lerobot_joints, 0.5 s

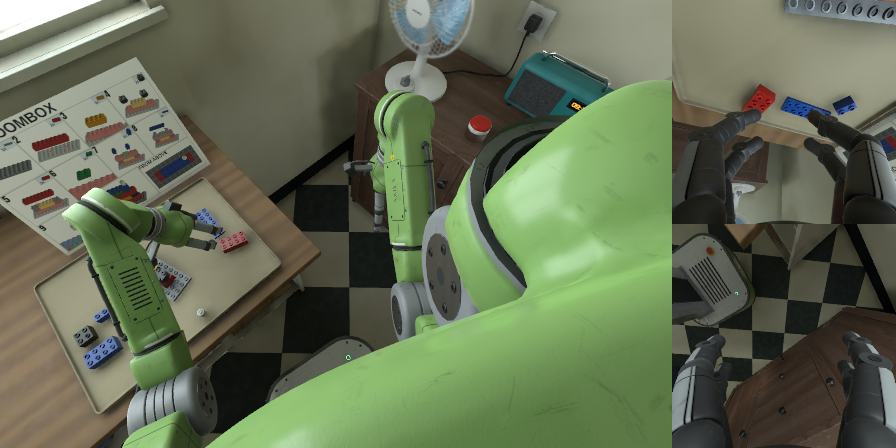R joints 27 -40 75 84 109 162 108, 360 -331 917, 3 1 -100, 89 -45 2, 126, tips 18 -74 147, 18 74 147, -18 74 147, -18 -74 147. L joints -8 -2 31 91 153 128 2, 524 54 891, 23 -35 -91, 84 55 0, 51, tips 19 33 146, 18 -34 147, -18 -33 147, -18 33 147. Torso joints 711. Base. Camera 86 -35 1538, 39 -25 -89, -54 -84 0
{"right_j1.pos": 26.8, "right_j2.pos": -40.1, "right_j3.pos": 75.2, "right_j4.pos": 84.1, "right_j5.pos": 109.0, "right_j6.pos": 162.4, "right_j7.pos": 107.8, "right_grip.pos": 100, "right_thumb_x.pos": 18.4, "right_thumb_y.pos": -73.8, "right_thumb_z.pos": 146.7, "right_index_x.pos": 18.4, "right_index_y.pos": 73.6, "right_index_z.pos": 146.7, "right_middle_x.pos": -18.4, "right_middle_y.pos": 73.6, "right_middle_z.pos": 146.7, "right_ring_x.pos": -18.4, "right_ring_y.pos": -73.6, "right_ring_z.pos": 146.7, "left_j1.pos": -8.3, "left_j2.pos": -2.1, "left_j3.pos": 31.0, "left_j4.pos": 91.0, "left_j5.pos": 152.7, "left_j6.pos": 128.2, "left_j7.pos": 2.4, "left_grip.pos": 40, "left_thumb_x.pos": 18.5, "left_thumb_y.pos": 33.3, "left_thumb_z.pos": 146.4, "left_index_x.pos": 18.4, "left_index_y.pos": -33.5, "left_index_z.pos": 146.7, "left_middle_x.pos": -18.4, "left_middle_y.pos": -32.7, "left_middle_z.pos": 146.6, "left_ring_x.pos": -18.4, "left_ring_y.pos": 32.7, "left_ring_z.pos": 146.5, "t1.pos": 710.9, "forward.pos": 0.0, "left.pos": 0.0, "turn_left.pos": 0.0}

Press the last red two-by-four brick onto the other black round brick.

{"right_j1.pos": 26.8, "right_j2.pos": -40.1, "right_j3.pos": 75.2, "right_j4.pos": 84.1, "right_j5.pos": 109.0, "right_j6.pos": 162.4, "right_j7.pos": 107.8, "right_grip.pos": 100, "right_thumb_x.pos": 18.4, "right_thumb_y.pos": -73.8, "right_thumb_z.pos": 146.7, "right_index_x.pos": 18.4, "right_index_y.pos": 73.6, "right_index_z.pos": 146.7, "right_middle_x.pos": -18.4, "right_middle_y.pos": 73.6, "right_middle_z.pos": 146.7, "right_ring_x.pos": -18.4, "right_ring_y.pos": -73.6, "right_ring_z.pos": 146.7, "left_j1.pos": -12.2, "left_j2.pos": 2.6, "left_j3.pos": 31.1, "left_j4.pos": 80.1, "left_j5.pos": 154.9, "left_j6.pos": 133.6, "left_j7.pos": -25.8, "left_grip.pos": 40, "left_thumb_x.pos": 18.5, "left_thumb_y.pos": 33.1, "left_thumb_z.pos": 146.4, "left_index_x.pos": 18.4, "left_index_y.pos": -34.0, "left_index_z.pos": 146.5, "left_middle_x.pos": -18.4, "left_middle_y.pos": -32.4, "left_middle_z.pos": 147.0, "left_ring_x.pos": -18.4, "left_ring_y.pos": 32.7, "left_ring_z.pos": 147.0, "t1.pos": 710.9, "forward.pos": -0.1, "left.pos": 0.1, "turn_left.pos": 0.0}
